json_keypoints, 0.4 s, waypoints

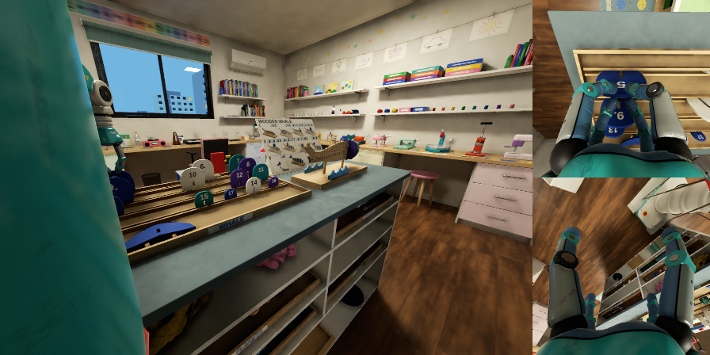R 371 -196 1179, 0 0 -100, 0 100 0, 126, tips 0 -73 123, 72 0 123, 0 72 123, -72 0 123. L 91 784 949, 1 0 -100, 71 71 1, 18, tips 0 16 123, 16 0 122, 0 -15 122, -16 0 122. Base. Head 52 17. Camera 134 73 1088, 59 75 -30, 78 -62 0
{"right": {"points": [371.4, -196.2, 1298.9, 371.1, -269.1, 1178.9, 371.1, -123.0, 1179.0], "thumb": [0.0, -72.6, 123.2], "index": [72.4, 0.0, 123.3], "middle": [0.0, 72.4, 123.3], "ring": [-72.4, 0.0, 123.3]}, "left": {"points": [89.9, 783.6, 1068.8, 104.4, 797.0, 948.9, 77.7, 770.2, 948.6], "thumb": [0.0, 15.9, 122.6], "index": [16.0, 0.0, 122.0], "middle": [0.0, -15.3, 121.9], "ring": [-16.1, 0.0, 122.1]}, "base": [0.0, 0.0, 0.000], "head": [0.901, 0.302]}

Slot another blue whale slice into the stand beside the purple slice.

{"right": {"points": [371.4, -196.1, 1298.9, 371.2, -269.0, 1178.8, 371.2, -122.9, 1179.0]}, "left": {"points": [89.3, 783.4, 1066.9, 102.0, 794.9, 947.0, 79.1, 772.0, 946.8], "thumb": [0.0, 10.8, 123.4], "index": [12.8, 0.0, 122.8], "middle": [0.0, -11.5, 123.1], "ring": [-12.9, 0.0, 122.8]}}
